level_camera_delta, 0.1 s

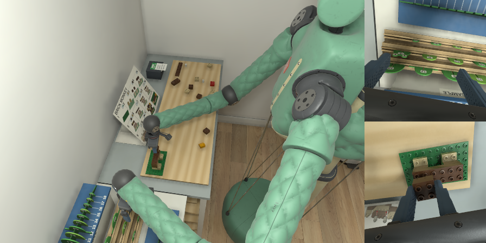R -157 1230 843, 0 100 0, -7 0 -100, 31. L -213 1084 457, 0 100 0, -23 0 -97, 110. Base. Camera 2112, -1 77 64, 100 1 0

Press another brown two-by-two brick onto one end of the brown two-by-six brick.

R496505457500505500490 L500500500500500500500 B500500500
